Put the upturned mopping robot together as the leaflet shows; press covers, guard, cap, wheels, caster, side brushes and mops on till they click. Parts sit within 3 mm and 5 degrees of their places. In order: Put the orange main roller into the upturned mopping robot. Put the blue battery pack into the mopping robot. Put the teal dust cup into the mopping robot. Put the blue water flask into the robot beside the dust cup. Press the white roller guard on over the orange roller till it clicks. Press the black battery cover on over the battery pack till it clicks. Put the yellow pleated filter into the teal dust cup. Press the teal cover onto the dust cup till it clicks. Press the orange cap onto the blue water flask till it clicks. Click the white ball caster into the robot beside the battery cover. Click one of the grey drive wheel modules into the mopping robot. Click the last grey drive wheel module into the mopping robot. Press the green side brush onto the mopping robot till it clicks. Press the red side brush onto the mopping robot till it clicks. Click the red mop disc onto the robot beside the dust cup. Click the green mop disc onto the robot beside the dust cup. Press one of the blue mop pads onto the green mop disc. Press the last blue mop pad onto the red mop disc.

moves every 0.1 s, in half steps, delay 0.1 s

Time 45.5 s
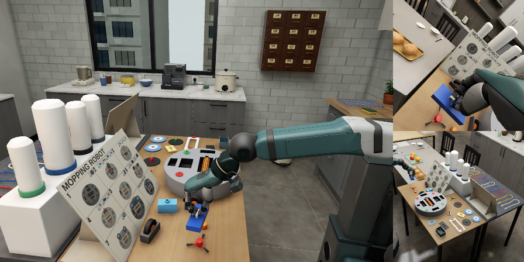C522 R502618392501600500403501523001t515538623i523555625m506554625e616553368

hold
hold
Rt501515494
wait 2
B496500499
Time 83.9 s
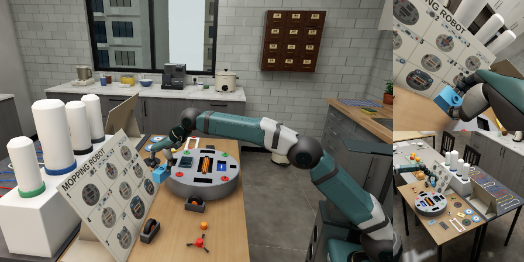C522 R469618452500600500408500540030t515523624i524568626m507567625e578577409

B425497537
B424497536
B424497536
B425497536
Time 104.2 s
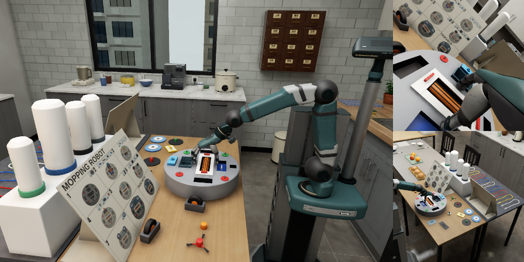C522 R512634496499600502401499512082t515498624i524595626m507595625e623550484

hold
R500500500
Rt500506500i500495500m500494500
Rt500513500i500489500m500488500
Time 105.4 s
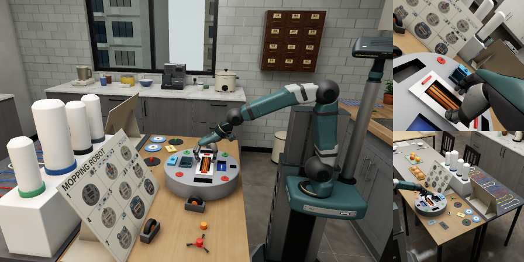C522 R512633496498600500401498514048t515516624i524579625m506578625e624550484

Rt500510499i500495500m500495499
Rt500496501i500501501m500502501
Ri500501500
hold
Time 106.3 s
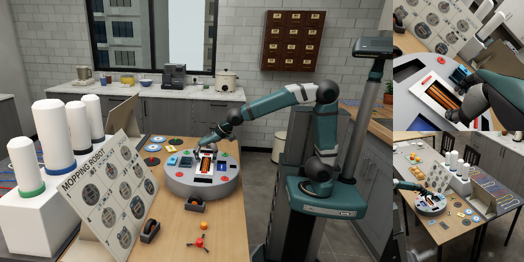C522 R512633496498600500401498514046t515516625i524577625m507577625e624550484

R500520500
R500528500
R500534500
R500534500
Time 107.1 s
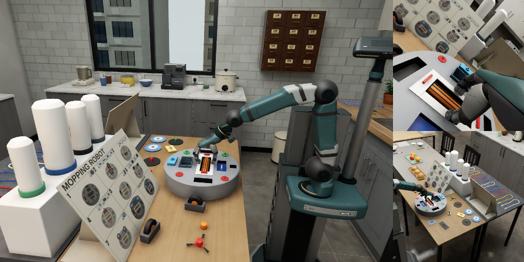C522 R512635496499600500401499514046t515516624i524577625m506577625e623550485

R502504499t501501501
R500496500
R500494500
Rt501500500
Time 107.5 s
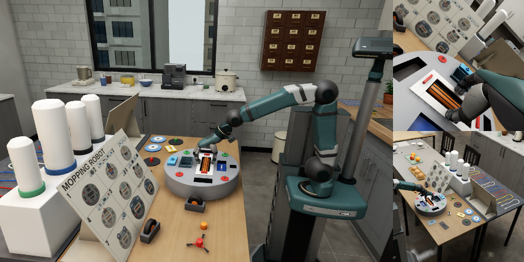C522 R512634496499600500401499514046t515517625i524577625m506578625e624550485

hold
hold
R496478495500498500500t500507500i500494500m500494500
R492458488500496500500t500511500i500488500m500488500
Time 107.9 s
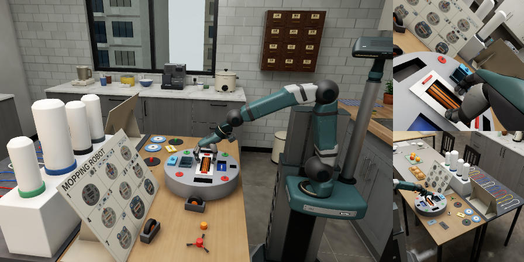C522 R512634496499600500401499514045t516517625i524577625m506577625e624550484

R495464489t500504499i500495500m500495500
Rt500508498i500497499m500496499
Rt499504500i500497500m500496500
Rt500507499i500495500m500495499
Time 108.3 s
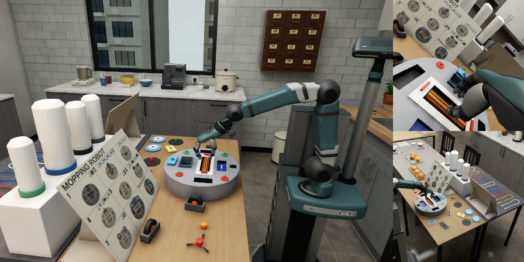C522 R511628495498600500401498513028t516526624i524569625m506569625e625550484

Rt501514496i499492498m500492497
R499500503t500501500i500499500m500499500 B498500501
Rt500507498i500497499m500496499 B492500502
Rt499496501i500502501m500502501 B482500503
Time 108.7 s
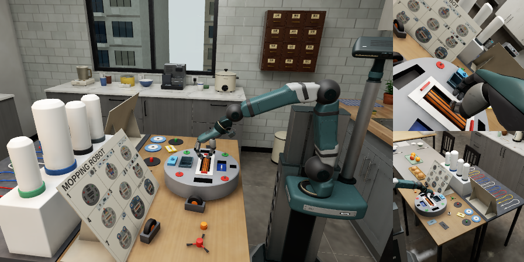C522 R511628495498600500401498512012t516536622i523563624m506562623e625550484

R501500502t499494502i500502501m500502501 B472500504
B462500506
B453500507
B445500508
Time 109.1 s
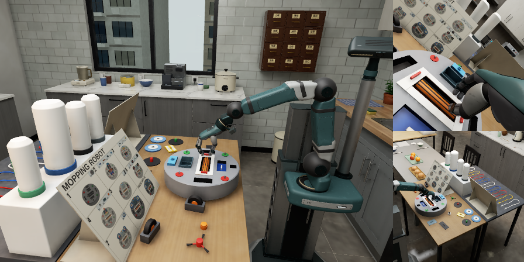C522 R514628506498600500401498511021t515529624i523565625m507565625e627550495

B439499509
B434499511
B431499510
B429499509
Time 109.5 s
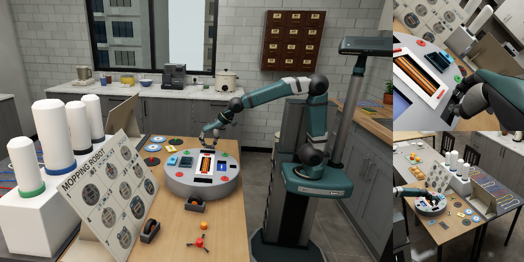C522 R518628528498600500400498508022t515529625i523565625m507565625e632550518

B429499510
B430499510
B432499510
B437500509
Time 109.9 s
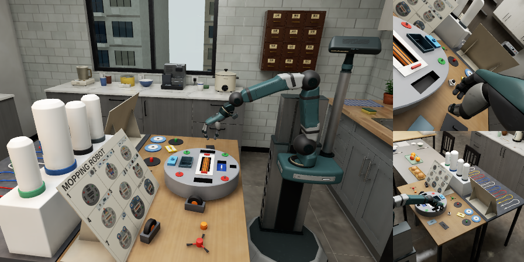C522 R522628553498600500400498505022t515529625i523565625m507565625e636550547

B443500507
B450500508
B458500507
B467500505
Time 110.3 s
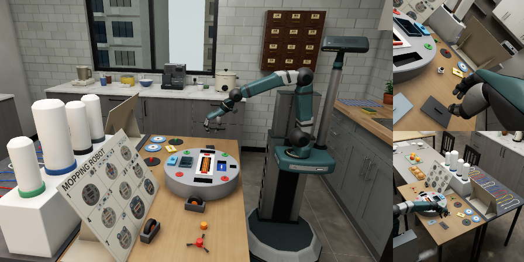C522 R525628571498600500400498503022t515529625i523565625m507565625e639550571

B477500504
B488500502
hold
hold
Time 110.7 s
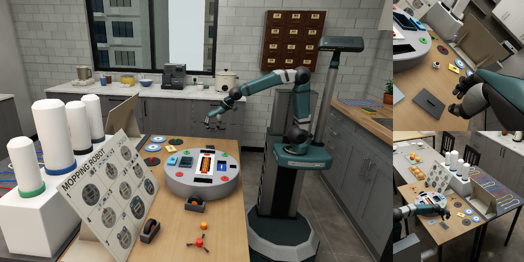C522 R526628581498600500400498502022t515529625i523565625m507565625e640550582

hold
hold
hold
hold
R494514483499496498500
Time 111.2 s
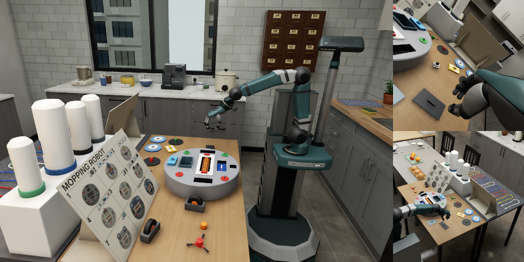C522 R526628580498600500400498502022t515529625i523565625m507565625e640550582

R486532467499492498500
R486560467501492497500
R492578477
R498574488500498500500
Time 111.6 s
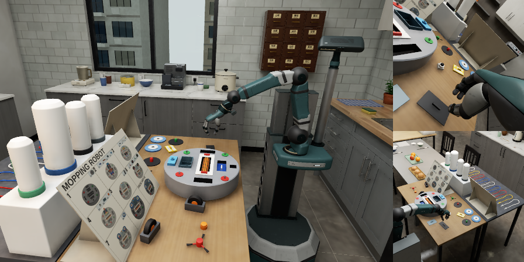C522 R524634576500600500400500498022t515529625i523566625m507565625e635551581

R500556494
R501530497
hold
R500500500
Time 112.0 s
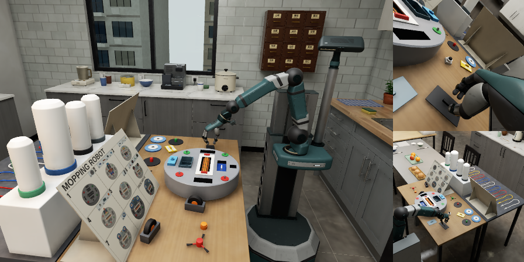C522 R523646574500600500400500497022t515529625i523566625m507565625e630552581

hold
hold
R499514498
R499530498
R499532498
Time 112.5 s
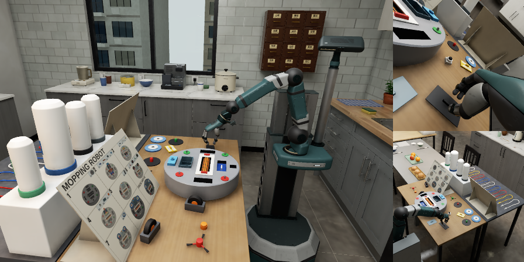C522 R523647574500600500400500497022t515529625i523566625m507565625e630552581

R500524500500500500500t501506500i500495500m500496500
R500516500
R500512500t500506500i500495500m500495500
Rt500505500i500495500m500495500
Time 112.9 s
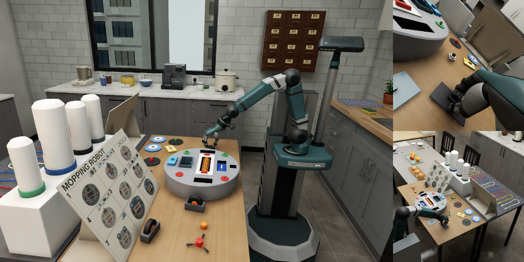C522 R523653574500600500400500497015t515533625i524562626m507562625e627553581

R502502499t500505500i500495500m500495500
Rt500506500i500494500m500495500
Rt500506500i500494500m500495500
Rt500503499i500498499m500499499
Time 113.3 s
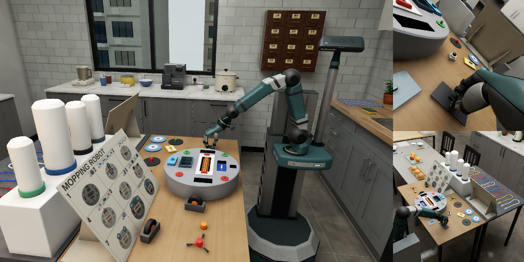C522 R523653574500600500400500497006t515537625i524557626m507557626e626553581

Rt501508497i499496498m499497498
Rt501514494i498494497m499495497
Rt502517494i498492497m499493497
hold
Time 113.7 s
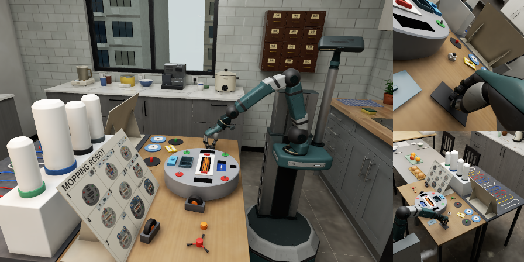C522 R523653574500600500400500497003t515539625i524556626m506556625e626553581

Ri499491497m500493497
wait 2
R500476500
R503446501
R506412504
R514396510500502500500
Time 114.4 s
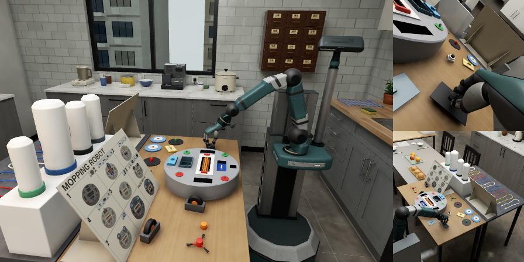C522 R524648574500600500400500497001t515539625i525555626m507556625e629552581

R530396519500504500500
R548408527500506500500
R556438531500508500500
R553472530499508498500
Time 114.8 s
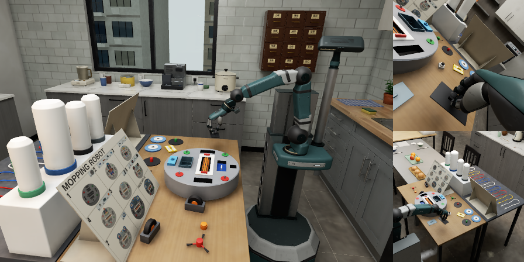C522 R528630577500600500400500499001t515539625i525555626m507556625e643550581

R533494520
R512498509
hold
hold
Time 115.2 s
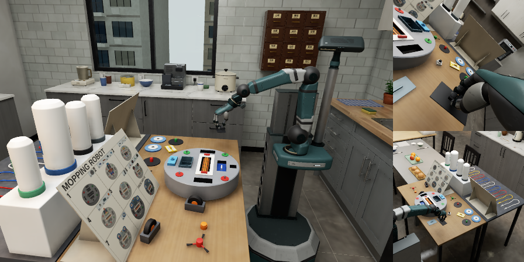C522 R537624581500600500400500503001t515539625i525555626m507556625e652549581

hold
B502500500
R500500500 B509500499
B519500499
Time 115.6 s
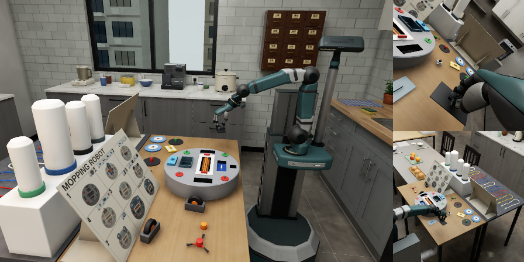C522 R537624581500600500400500503001t515539625i525555626m507556625e651549581

B530500498
B539500497
B548500496
B555500495
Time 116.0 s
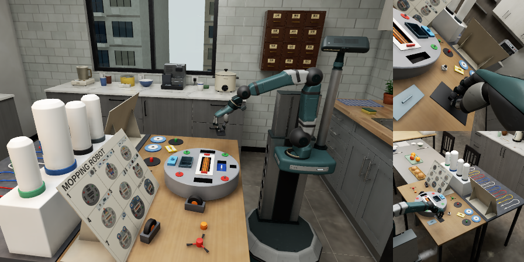C522 R536624568500600500400500504001t515539625i525555626m507556625e650549570

B562500495
B566500494
B569499495
B571499494
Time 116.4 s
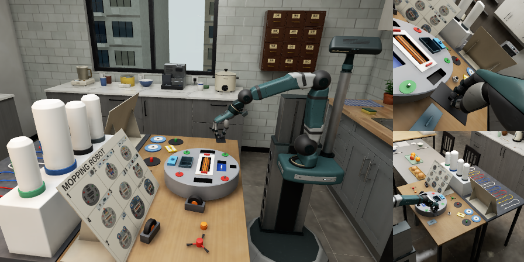C522 R533624547500600500400500505001t515539625i525555626m507556625e648549545

B572500496
B570500497
B567500495
B563499494
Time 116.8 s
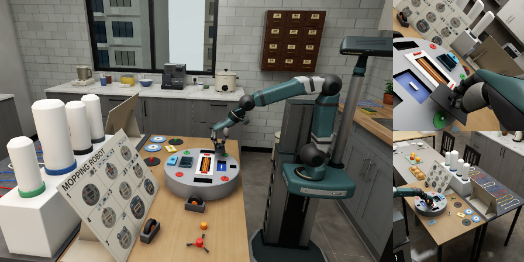C522 R530624519500600500400500506001t515539625i525555626m507556625e644549516

B556500496
B548500498
B540500498
B531500497
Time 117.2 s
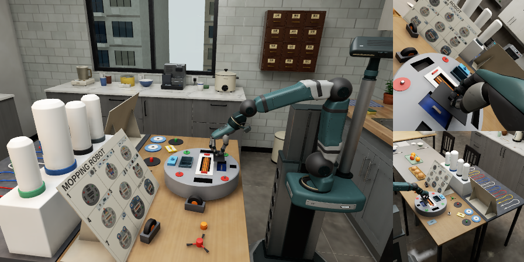C522 R527624495500600500400500508001t515539625i525555626m507556625e641549492

B521500498
B511500499
hold
hold
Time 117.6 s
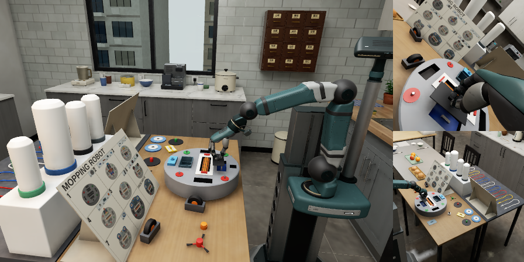C522 R525624488500600500400500508001t515539625i525555626m507556625e640549483

R515504520500506500500
R528512536500510500500
R529524533500510500500
R517534521500506500500
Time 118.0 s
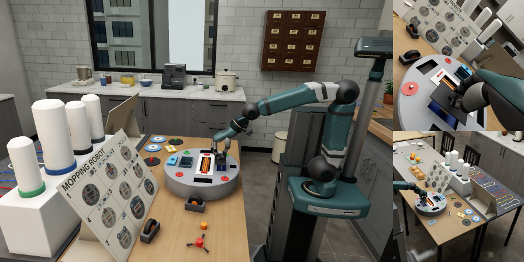C522 R529626493500600500401500513001t515539625i525555626m507556625e642549482

R507528510
R502516504
R501508502
hold
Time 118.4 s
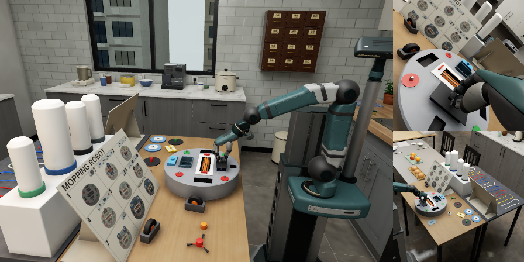C522 R531631494500600500401500515001t515539625i525555626m507556625e643549482

R500502500
hold
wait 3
R500504500501500502500
R500508500
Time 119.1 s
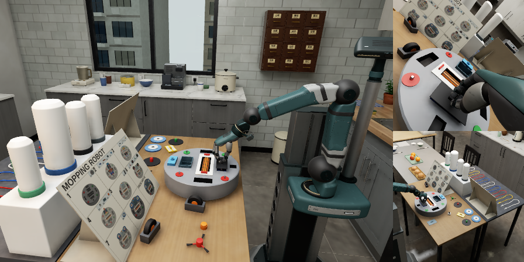C522 R531631494500600500401500514001t515539625i525555626m507556625e642549482

R500510500
R499510498
R499510498
R500508500
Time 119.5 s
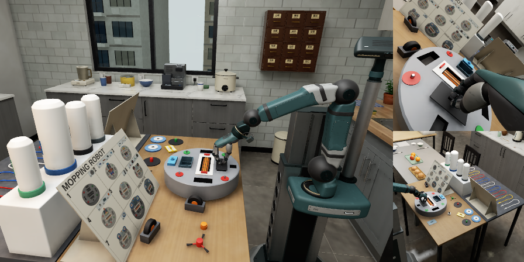C522 R530633494499600500401499514001t515539625i525555626m507556625e642549482

R502506499i497491496
R503504497500498500500
R503502497
hold
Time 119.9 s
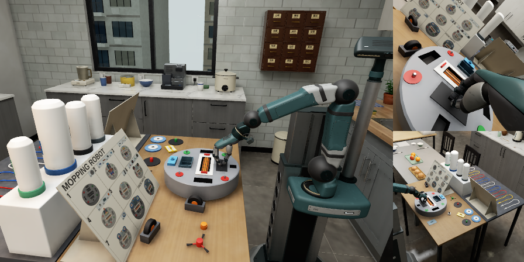C522 R531634494499600500401499514001t515540624i524555625m507556625e642549482

R502510499
R500518500
R500524500500500500500
R500528500t502516494i499492497
R500528500
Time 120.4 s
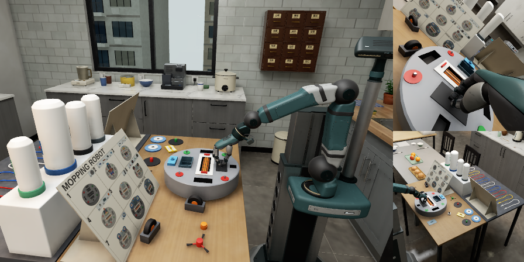C522 R531635494498600500401498514001t515540624i524555625m507556625e641549482

hold
R500520500
R500514500
R500508500
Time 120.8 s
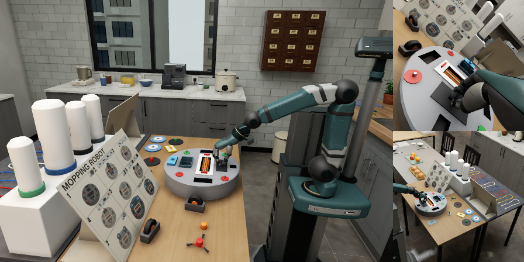C522 R531635494499600500401499514001t515540624i525556625m507556625e641549482

R500504500
hold
hold
R500500500
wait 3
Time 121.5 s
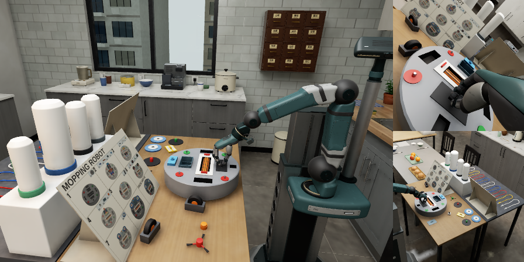C522 R531635494499600500401499514001t515540624i525556625m507556625e641549482

Rt501513495i498493498m499494497
Rt500506498i499497499m500497499
Rt500499500i500501500m500501500
Rt500497500i500503500m500503500
Rt500496500i500505500m500505500
Rt500493500i500506500m500506500
Rt500492500i500504500m500503500
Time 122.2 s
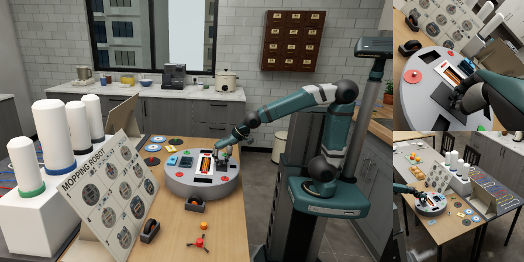C522 R531635494499600500401499514008t515537624i524560626m507560625e641549482

Rt500493500
Rt500495500i499500500
hold
hold
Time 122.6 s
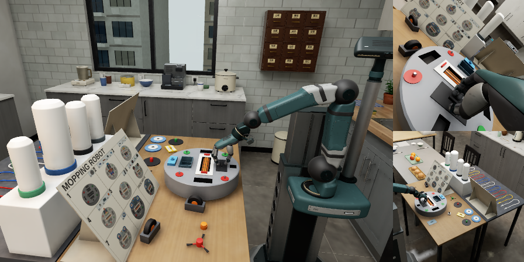C522 R531635494499600500401499514018t515529624i524562626m507562625e641549482

hold
R497474503500502500500t501496500i500503500m500503500
R493450514500504500500
R479442543500510500500t500499500
R465450571500516500500t500502500
